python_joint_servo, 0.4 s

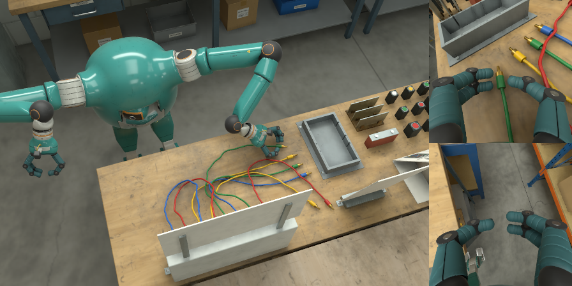R joints 163 111 -96 137 -87 105 -25, 396 -368 1099, 49 -30 -82, -27 -95 18, 18, tips 0 -18 129, 12 17 131, -12 17 130. L joints 137 98 -128 132 -134 97 23, 452 498 918, 32 75 -57, 81 -53 -25, 21, tips 0 20 129, 12 -19 131, -12 -19 131. Torso joints 386. Base. Camera 1156 -19 2390, -47 16 -87, 31 95 0
right.servo_j([2.839, 1.935, -1.675, 2.393, -1.522, 1.826, -0.434])
right.gripper.move(0.018)
right.move_thumb(0.000, -0.018, 0.129)
right.move_index(0.012, 0.017, 0.131)
right.move_middle(-0.012, 0.017, 0.130)
left.servo_j([2.398, 1.714, -2.234, 2.300, -2.334, 1.695, 0.398])
left.gripper.move(0.021)
left.move_thumb(0.000, 0.020, 0.129)
left.move_index(0.012, -0.019, 0.131)
left.move_middle(-0.012, -0.019, 0.131)
torso.move(0.386)
base.move(0.000, 0.000, 0.000)

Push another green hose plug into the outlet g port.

right.servo_j([2.839, 1.932, -1.676, 2.392, -1.522, 1.825, -0.433])
right.gripper.move(0.019)
right.move_thumb(0.000, -0.018, 0.130)
right.move_index(0.012, 0.017, 0.130)
left.servo_j([2.368, 1.706, -2.241, 2.296, -2.353, 1.668, 0.416])
left.gripper.move(0.022)
